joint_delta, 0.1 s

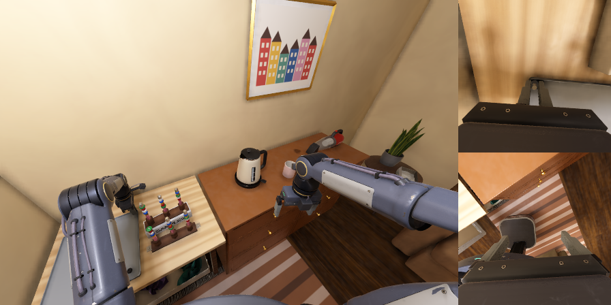R joints 7 3 11 112 -23 67 14, 364 -253 1063, 0 -1 -100, 0 -100 1, 110. L joints 20 58 -19 57 -2 56 -94, 559 481 825, 0 0 -100, -91 -42 0, 14. Torso joints 532. Base. Camera 60 -4 1567, 80 -4 -60, -5 -100 0

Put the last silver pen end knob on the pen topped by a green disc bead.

L500499500500500501500486 B500500500
